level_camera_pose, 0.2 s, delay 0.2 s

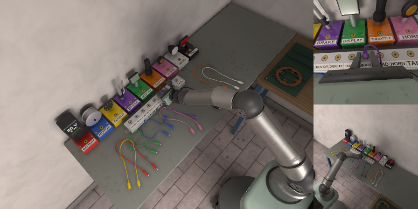R -50 1062 690, -58 62 53, 68 0 74, 29. Camera 1117, -6 86 50, 100 7 0
R487765422442562553568500574029

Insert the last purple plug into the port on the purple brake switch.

R489762421
